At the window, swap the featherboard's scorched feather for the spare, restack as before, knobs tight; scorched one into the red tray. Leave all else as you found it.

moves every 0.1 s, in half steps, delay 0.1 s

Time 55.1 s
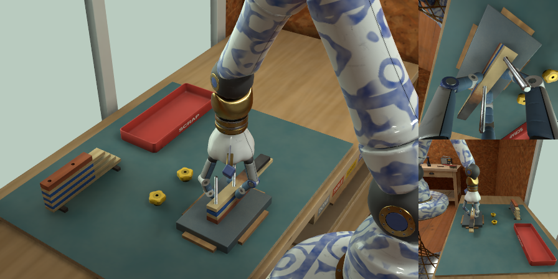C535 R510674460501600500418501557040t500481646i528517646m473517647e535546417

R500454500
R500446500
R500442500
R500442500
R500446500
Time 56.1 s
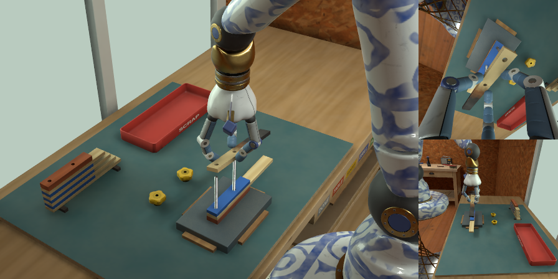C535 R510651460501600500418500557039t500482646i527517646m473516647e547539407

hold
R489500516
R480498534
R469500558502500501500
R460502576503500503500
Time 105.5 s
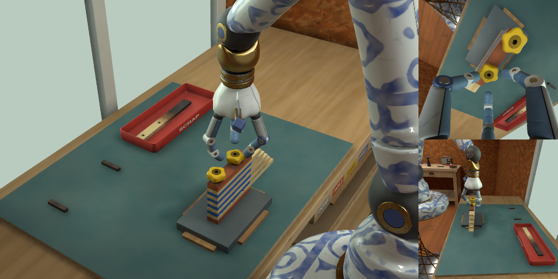C535 R512654464500600500410500543050t500470645i530517646m470517647e547540411

R501500502498400499500t500501500
R502500499498438499500
R501500498500478500500
hold
hold
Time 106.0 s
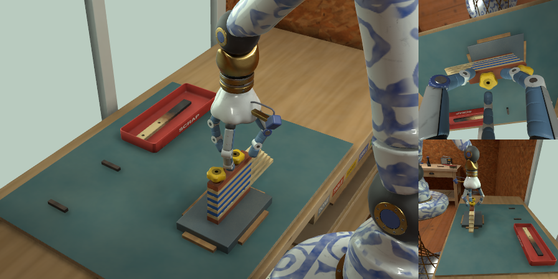C535 R512654462500600500403500477053t500465647i529517646m470517647e549539411

R500502500500504500500t500503500i498499500m502499500
R500504500500498500500t500505500i496498500m504498500
R500502500500458500500t500505500
R502500501500414500500t500505500i496498500m504498500
R500500500500396500500t500505500i496498500m504498500
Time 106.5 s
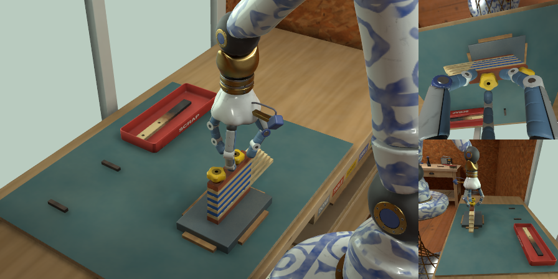C535 R512654462500600500410500456044t500470647i526515646m473515646e549540412

R500500500500392500500t500505500m504498500
R500500500502390499500t500505500i496498500m504498500
R500500500502392501500t500505500i496498500m504497500
R501500498500392500500t500505500m504497500
R500498500500408500500t500503500i496498500m504497500
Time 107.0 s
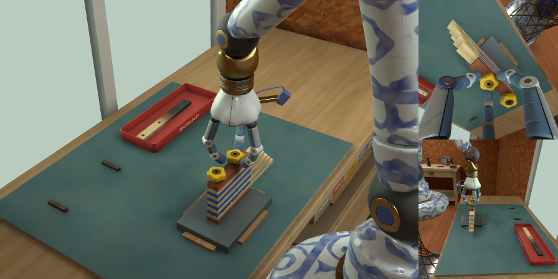C535 R512655462500600500492500400032t500477647i521513646m478512647e551540414

R500498500500480500500t500503499i499499500m503499499
R500500500500558500500t500506497i494494497m508497497
R500500500500594500500t500510495i488491494m513495494
R500500500500600500500i487494494m511493494
R500500500500600500500i487498495m508489495
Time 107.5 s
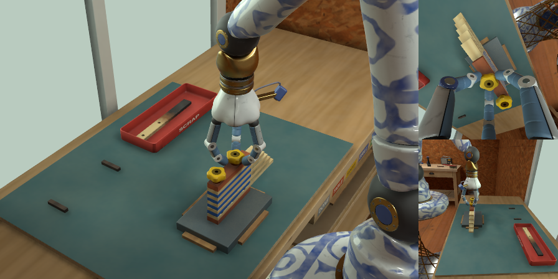C535 R512655462500600500470500405029t500479646i522508646m483516646e550540413

R500498500500602500500t500509496i485502495m506485495
R501498498500602500500t500510496i482505494m505481494
R499498498500596500500i481508495m506481494
R498498501499574502500i483511496m505478494
R499500502500468500500
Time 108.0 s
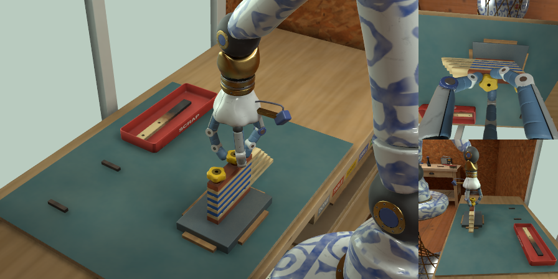C535 R513655462501600500407501464027t500480646i521500644m485518646e549540412

hold
R498500501
R497500503
hold
Rt500505498i492504498m507491497
R497498503t500501500i499500500m501499500
Rt500499500i501501500m499500500
Rt500498500i501501500m498500500
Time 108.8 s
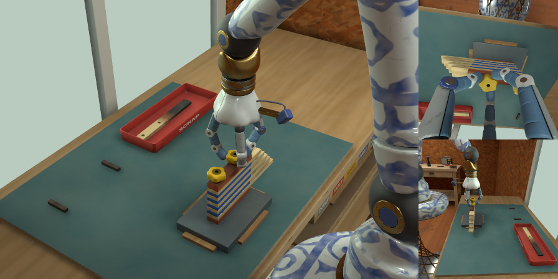C535 R513655462501600500416501446030t500479646i521503645m480517647e550539412

Rt500498500i501502500m497500500
Rt500498500i501503500m497501500
R500494500t500491500i507508500m493502500
R500482500t500486500i512515501m488504500
R502466499t500482500i516518501m485505500
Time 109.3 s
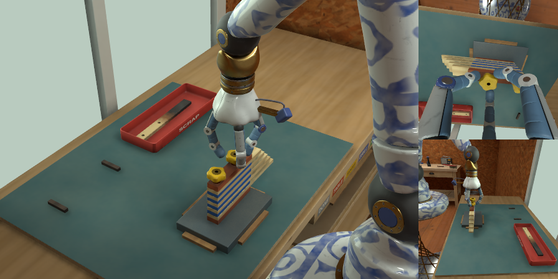C535 R512653462501600501416501446045t500470646i528510645m473518647e550539411

R510446494t500484500i514513501m486506500
R518432486i508507500m491503499
R529426479
R531436478i501501500m498500500
R528456481
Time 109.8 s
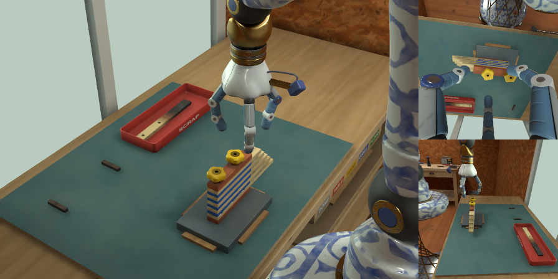C535 R518636458500600501415501447076t500454646i540523646m460523646e560535399

R518474486
R508490494
hold
hold
hold
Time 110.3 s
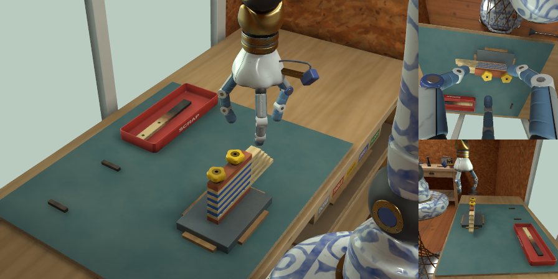C535 R521632456501600500416501446077t500454646i540523646m459523647e563535396

hold
hold
hold
hold
hold
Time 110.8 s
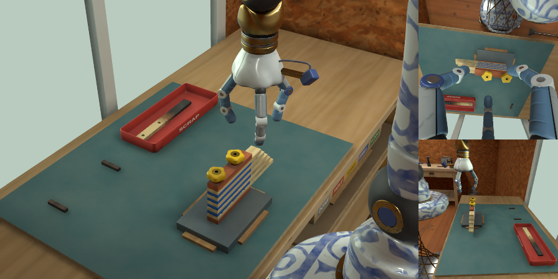C535 R521632456501600500416501446077t500454646i540523646m459523647e563535396

hold
hold
hold
hold
hold
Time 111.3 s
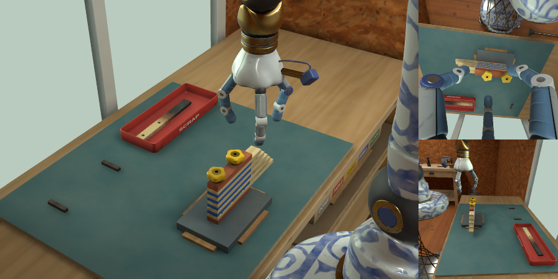C535 R521632456501600500416501446077t500454646i540523646m459523647e563535396

done
